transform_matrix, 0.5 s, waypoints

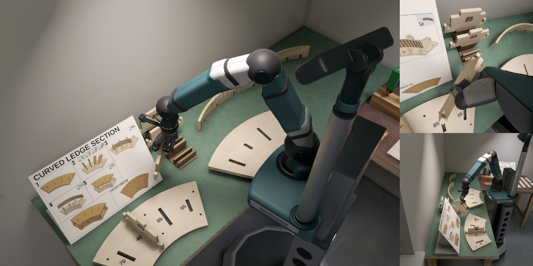R 466 237 186, -16 58 -80, 21 -77 -60, 0, tips 43 43 80, 19 35 74, 6 36 72. Base. Camera -185 860 1322, 41 -52 -75, -79 -61 0
matrix: 0.963 0.213 -0.164 0.466 0.269 -0.770 0.578 0.237 -0.003 -0.601 -0.799 0.186; gripper: 0.000; thumb: 0.043 0.043 0.080; index: 0.019 0.035 0.074; middle: 0.006 0.036 0.072
base: 0.000 0.000 0.000

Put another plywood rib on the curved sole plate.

matrix: 0.785 0.489 -0.380 0.439 0.619 -0.632 0.465 0.358 -0.012 -0.601 -0.799 0.211; thumb: 0.038 0.045 0.079; index: 0.020 0.035 0.072; middle: 0.005 0.036 0.072
